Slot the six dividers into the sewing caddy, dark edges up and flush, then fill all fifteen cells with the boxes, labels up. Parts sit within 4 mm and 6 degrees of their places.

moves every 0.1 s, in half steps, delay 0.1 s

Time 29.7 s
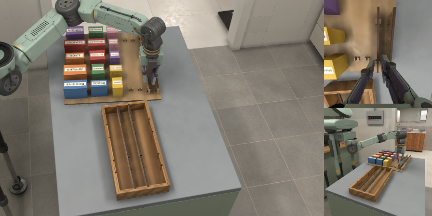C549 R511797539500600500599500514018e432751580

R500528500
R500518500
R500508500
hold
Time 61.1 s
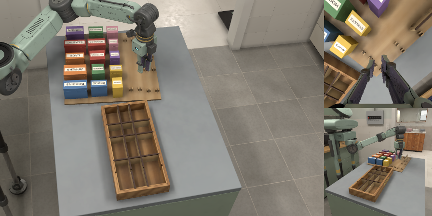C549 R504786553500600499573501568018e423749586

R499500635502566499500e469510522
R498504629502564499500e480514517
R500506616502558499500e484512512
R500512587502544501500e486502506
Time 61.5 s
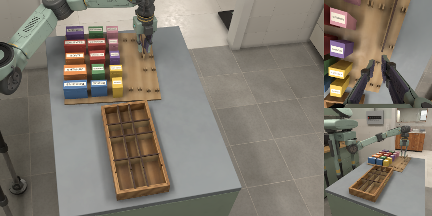C549 R504786580500600499596500528018e418751590

R499518560502530501500e489492503
R502514530502516499500e491490502
R501508511502506499500
R501504502
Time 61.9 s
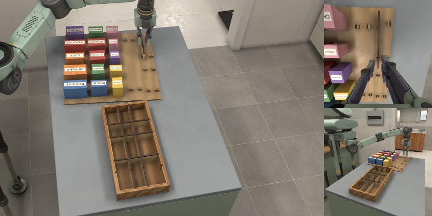C549 R504789589500600500599500514018e416750590

R501504498
R501502498
hold
hold
hold
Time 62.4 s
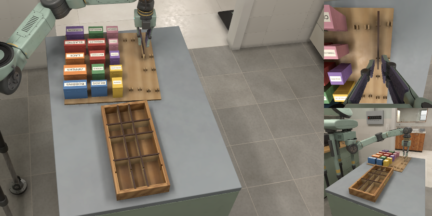C549 R504790589500600500599500514018e416751590

R500504500
R501512498
R501526498
R500536500
R500542500
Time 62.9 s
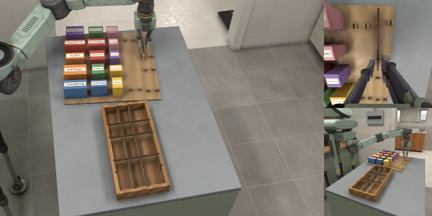C549 R504794589500600500599500514018e416753591

R500540500
R500530500
R500518500e498502501
hold
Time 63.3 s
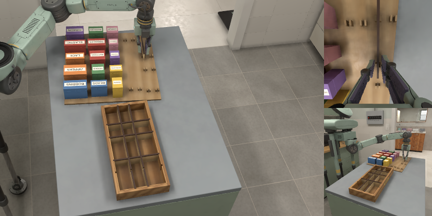C549 R504801589500600500599500514018e415756592

hold
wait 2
R500500500500500500482
hold
hold
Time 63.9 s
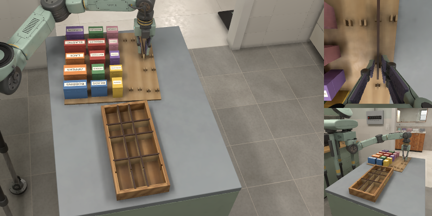C549 R504801589500600500599500514017e415756592

hold
hold
hold
hold
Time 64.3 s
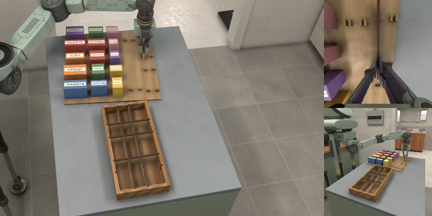C549 R504801588500600500599500514004e415756592

hold
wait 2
R500494500
R500484500
R500460500
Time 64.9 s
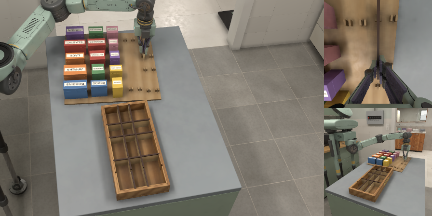C549 R504800589500600500599500514004e415755592

R500440500
R500430494500498500500
R501428482500494500500e511460482
R505440454500486500500e512460481
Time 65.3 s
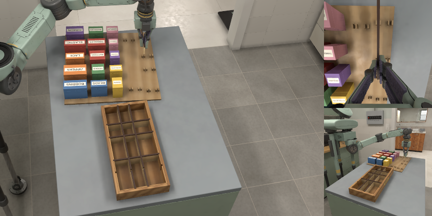C549 R504788588500600500599500515004e417749589

R507460425500476500500e514470481
R510480393499466502500e521478479
R511494374499460502500e528482477
R511498362500456500500e533482472
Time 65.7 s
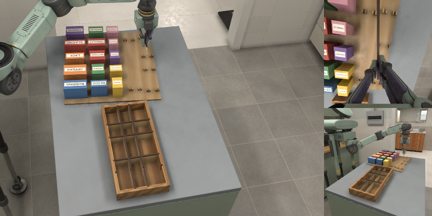C549 R506780570500600500594500534004e421743585

R512500358498454499500e537482467
R511500362498454499500e543480460
R511500360498454499500e547478453
R511500362498456499500e551478446
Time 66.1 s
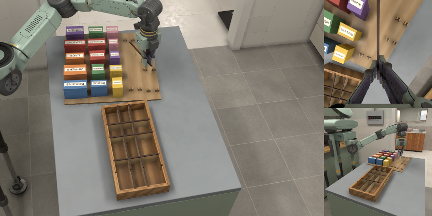C549 R508780540500600501577500563004e430739576

R511500362498456499500
R512500364500454500500e561504439
R513500362498454499500e564506431
R513500360498454499500e556494420
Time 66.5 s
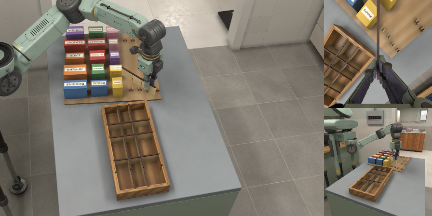C549 R510780511500600501553500585004e442738563

R511500360500454500500
R511498362500456500500e556510408
R511500362498456499500e553514403
R512502364498456499500e543504394
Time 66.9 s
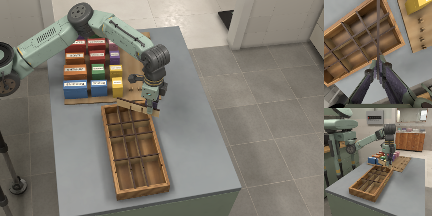C549 R513780480499600500522500598004e454738542

R512502364499456498500e532498389
R510512370501458498500e526506387
R510524378501460498500e518512395
R508538407499468498500e514518421
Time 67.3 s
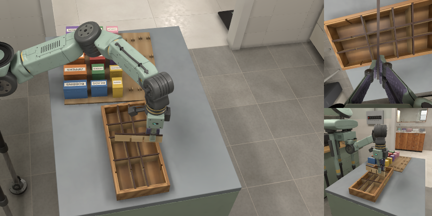C549 R515782452499600501490499600004e460740518

R508540438499478498500e509520453
R504532470e506514481
R502518492
R500508500
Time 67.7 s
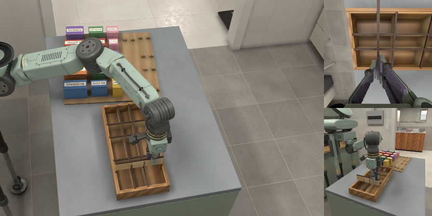C549 R516789441500600500477500597004e462742511

R502502501
hold
hold
R500500500500498500500
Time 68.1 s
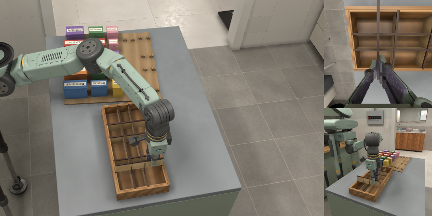C549 R516790440500600500477500597004e462743511

hold
hold
hold
R498502501
R497504503
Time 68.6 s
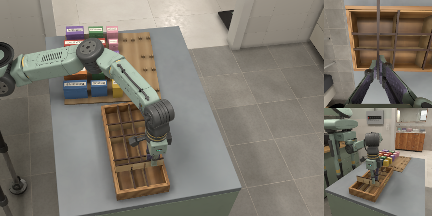C549 R516790441500600500477500597004e462743511

R498506501
R500508500
R500510500
R500512500
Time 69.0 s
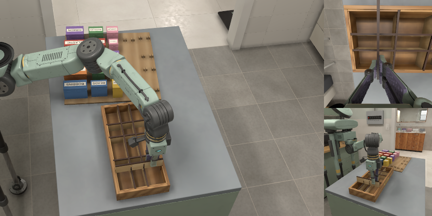C549 R516792441500600500477500597004e462743512

R499512502
R500512500
R500512500
R498514499
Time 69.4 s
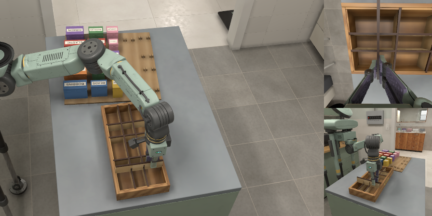C549 R516794441500600500477500597004e462745512

R498514499
R498514499
R498514499
R498518499
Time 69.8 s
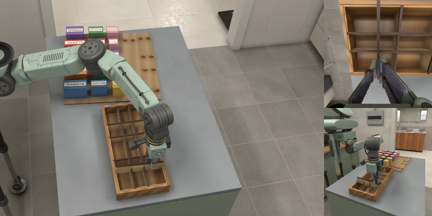C549 R516795441500600500476501597004e463745513

R498500499
hold
hold
hold
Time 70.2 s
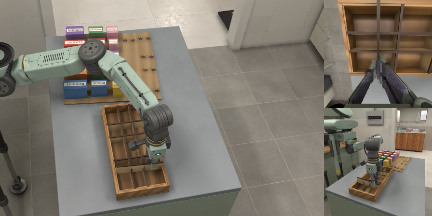C549 R516795441501600500477500597004e463746513

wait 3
R498496499501500498500
R496492499502500494500
R496490499503500490500
R498490499503500490500
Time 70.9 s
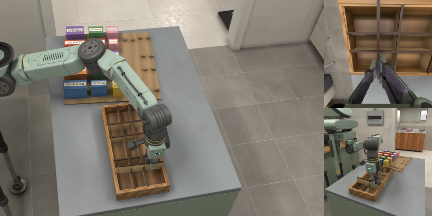C549 R516794441504600501477500597004e462744514

R498492499503500490500
R498494499502500492500
R500496500501500496500
hold
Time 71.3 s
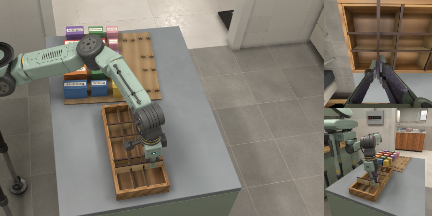C549 R515793441510599503477500597004e461742515

R500500500
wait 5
R502504501
R502508501
R500512500
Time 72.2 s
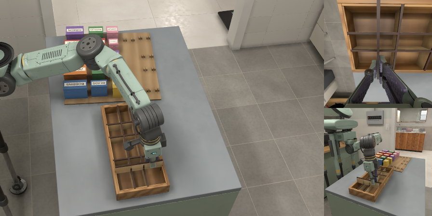C549 R516793441510599503477500597004e462743515

R500512500
R500512500
R500512500
R500512500
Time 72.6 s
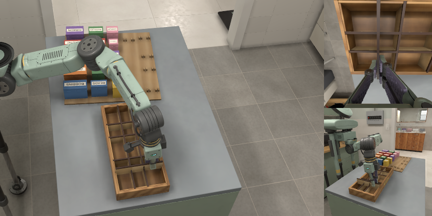C549 R516796441510599503477500597004e462744515

R500510500
R500510500
R500512500
R500512500e499498502
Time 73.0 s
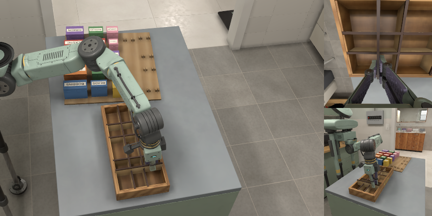C549 R516798441510599503477500597004e462745516

R500512500
R500510500
R500512500
R500508500
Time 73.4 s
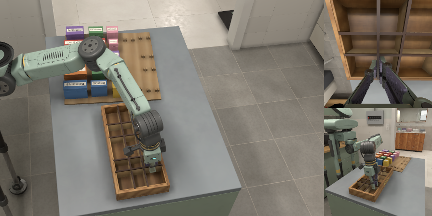C549 R516801441510599503477500597004e463745516

hold
R500502500
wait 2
R500502500500500500510
R500502500500500500507
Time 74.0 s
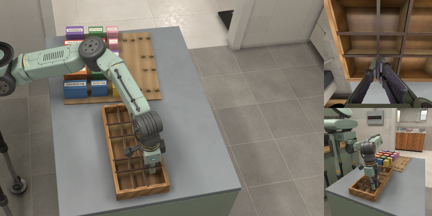C549 R516801441510599503477500597005e463745516

hold
hold
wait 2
R500494500500500500540
R500484500500500500540
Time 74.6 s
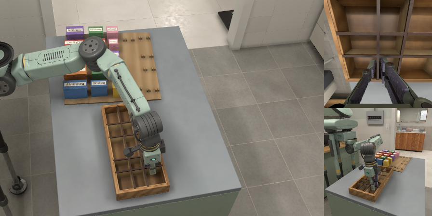C549 R516802441510599503477500597013e463745516

R500464500500500500540
R500446500500500500540
R497432503500500500540e488468492
R492430512500502500533
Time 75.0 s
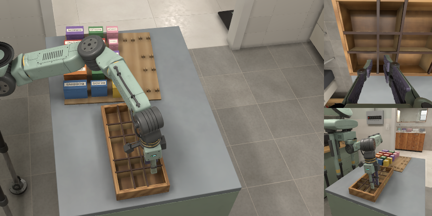C549 R516793441510599503477500597039e461741515

R483446537e493486531
R474464563499500504500e494498565
R461482591498500506500e484496598
R452492609498502506500e473494617
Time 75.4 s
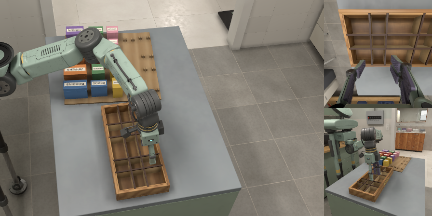C549 R511782450509600502477500597067e458738528

R444500621500502506500e460496624
R444502621500502506500e453500620
R442502623500502506500e444502617
R442500621500502506500e437506609
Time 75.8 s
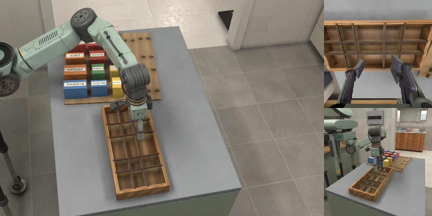C549 R500782475507600501479500598067e448738554

R443502625500502506500e430512607
R443500627500504506500e423516603
R443500625e416520597
R444502621501502504500e411516585
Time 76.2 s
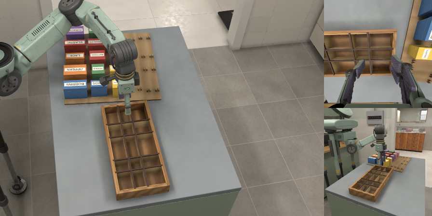C549 R488782501504600501481500598067e432741576

R444502623500502506500e399510577
R442502623e397514568
R443502625501502504500e394524563
R444500623e395526553
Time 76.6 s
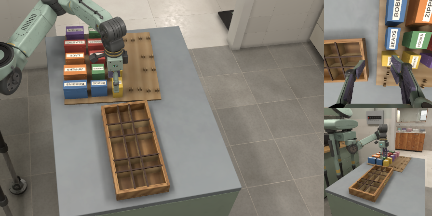C549 R476782527502600500482500598067e410745591

R443500625501502504500e388518543
R444502621e378494527
R445504618499502502500e385494517
R451504605e400496509
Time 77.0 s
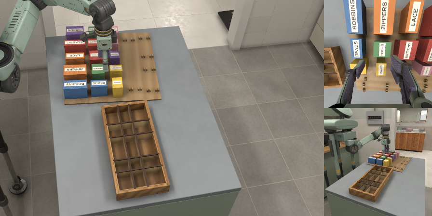C549 R464782553501600500484500599067e386746598

R465510579502502501500e425492501
R477516552e452496499
R489516524e479502500
R497512510e494502500
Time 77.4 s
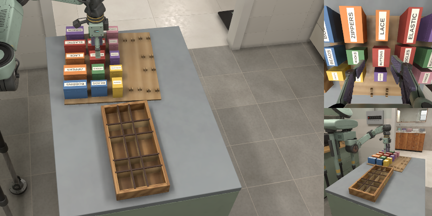C549 R457785568501600500485500599067e374746598

R499506502
hold
hold
hold
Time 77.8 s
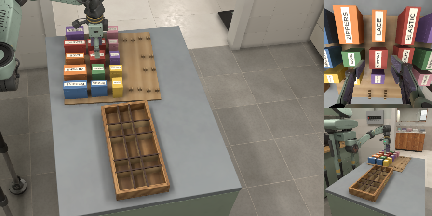C549 R457786568500600500485500599067e374746598

R500508500
R499518502500502500500
R499530502
R500536500
R499532498
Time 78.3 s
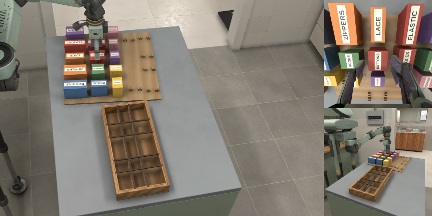C549 R457790568500600500486500599067e374750599

R498522499
R500510500
hold
hold
